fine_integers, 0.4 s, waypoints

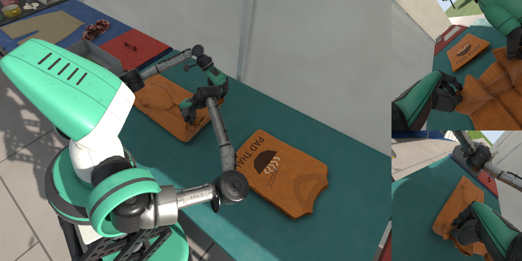R 432 67 134, 0 -5 -100, -23 97 -5, 1, tips 14 34 124, 21 50 126, 3 50 126, -13 49 122, -28 49 109. L 623 120 132, 2 -9 -100, -24 97 -9, 1, tips 17 -42 123, 28 -57 124, 3 -58 126, -12 -54 122, -27 -54 109. Base. Camera 102 -537 902, 32 55 -77, 83 -56 -5
43189,6712,13411,3589,-31180,829,100,1431,3405,12431,2135,4990,12554,254,5020,12624,-1285,4900,12215,-2799,4863,10936,62327,12049,13176,-3802,31071,-1444,73,1738,-4186,12303,2842,-5730,12444,284,-5787,12551,-1248,-5404,12190,-2748,-5440,10915,0,0,0

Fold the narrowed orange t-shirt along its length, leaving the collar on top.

42909,7633,14253,3588,-31178,827,0,2118,7848,9921,1781,2386,11144,526,3618,11812,-1240,4693,12121,-2790,4860,10936,62127,12947,14055,-3799,31040,-1628,0,2089,-7900,9959,2001,-3893,11568,443,-4400,11906,-1206,-5313,12151,-2732,-5500,10915,-2,4,1
